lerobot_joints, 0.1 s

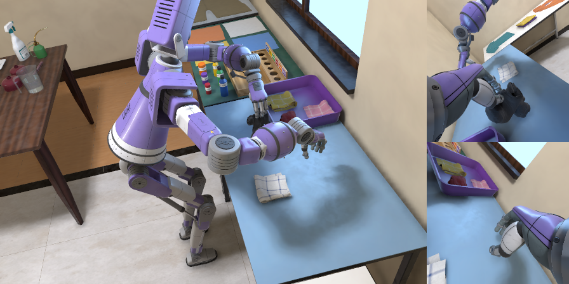R joints 99 82 -83 101 95 -41 -16, 506 -363 896, 3 1 -100, 87 50 3, 37, tips 15 21 124, 21 73 125, 4 73 125, -13 73 122. L joints 94 26 -72 110 85 -60 -19, 400 -93 930, -1 -13 -99, 8 99 -14, 2, tips 17 -41 123, 22 -60 126, 4 -58 125, -12 -51 122. Torso joints 406. Base. Camera -12 -1253 1876, 13 74 -66, 95 -28 -13
{"right_j1.pos": 98.5, "right_j2.pos": 81.5, "right_j3.pos": -82.6, "right_j4.pos": 100.6, "right_j5.pos": 94.7, "right_j6.pos": -40.8, "right_j7.pos": -15.8, "right_grip.pos": 38, "right_thumb_x.pos": 14.7, "right_thumb_y.pos": 21.1, "right_thumb_z.pos": 124.3, "right_index_x.pos": 21.5, "right_index_y.pos": 72.6, "right_index_z.pos": 125.2, "right_middle_x.pos": 4.1, "right_middle_y.pos": 72.8, "right_middle_z.pos": 125.4, "right_ring_x.pos": -13.0, "right_ring_y.pos": 73.3, "right_ring_z.pos": 121.8, "left_j1.pos": 93.7, "left_j2.pos": 26.4, "left_j3.pos": -72.5, "left_j4.pos": 109.9, "left_j5.pos": 84.8, "left_j6.pos": -59.8, "left_j7.pos": -19.0, "left_grip.pos": 2, "left_thumb_x.pos": 17.3, "left_thumb_y.pos": -41.4, "left_thumb_z.pos": 123.0, "left_index_x.pos": 22.5, "left_index_y.pos": -59.6, "left_index_z.pos": 126.3, "left_middle_x.pos": 4.2, "left_middle_y.pos": -57.9, "left_middle_z.pos": 125.2, "left_ring_x.pos": -12.4, "left_ring_y.pos": -51.4, "left_ring_z.pos": 122.1, "t1.pos": 405.8, "forward.pos": 0.0, "left.pos": 0.0, "turn_left.pos": 0.0}

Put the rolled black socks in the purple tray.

{"right_j1.pos": 98.5, "right_j2.pos": 81.5, "right_j3.pos": -82.6, "right_j4.pos": 100.6, "right_j5.pos": 94.7, "right_j6.pos": -40.8, "right_j7.pos": -15.8, "right_grip.pos": 38, "right_thumb_x.pos": 15.0, "right_thumb_y.pos": 21.3, "right_thumb_z.pos": 124.3, "right_index_x.pos": 21.4, "right_index_y.pos": 72.6, "right_index_z.pos": 125.2, "right_middle_x.pos": 4.2, "right_middle_y.pos": 72.7, "right_middle_z.pos": 125.3, "right_ring_x.pos": -13.0, "right_ring_y.pos": 73.3, "right_ring_z.pos": 121.8, "left_j1.pos": 92.9, "left_j2.pos": 26.2, "left_j3.pos": -73.0, "left_j4.pos": 109.5, "left_j5.pos": 84.0, "left_j6.pos": -59.2, "left_j7.pos": -19.3, "left_grip.pos": 0, "left_thumb_x.pos": 18.2, "left_thumb_y.pos": -61.6, "left_thumb_z.pos": 113.7, "left_index_x.pos": 19.8, "left_index_y.pos": -42.3, "left_index_z.pos": 119.5, "left_middle_x.pos": 4.7, "left_middle_y.pos": -50.9, "left_middle_z.pos": 121.3, "left_ring_x.pos": -12.4, "left_ring_y.pos": -52.1, "left_ring_z.pos": 122.0, "t1.pos": 405.8, "forward.pos": 0.0, "left.pos": 0.0, "turn_left.pos": 0.0}
